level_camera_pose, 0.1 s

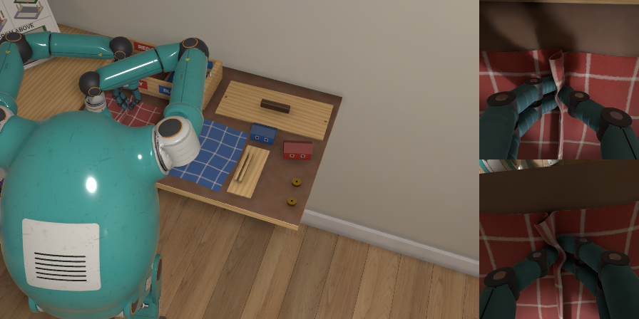R -374 1331 1223, 0 100 1, -93 0 37, 0, tips 0 -9 146, 12 6 147, -12 6 147. L -315 1331 1385, 0 100 0, 93 0 -36, 0, tips 0 7 146, 12 -7 147, -12 -8 147. Base. Camera 1349, 3 75 66, 100 -4 0
R406833556500600501407500537000t500500500i500500500m500500500 L421833596500600500593500464000t500500500i500500500m500500500 B500500500

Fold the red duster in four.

R406833556500600500407500537000t500504498i500494498m500494498 Lt500499499i500506500m500504499
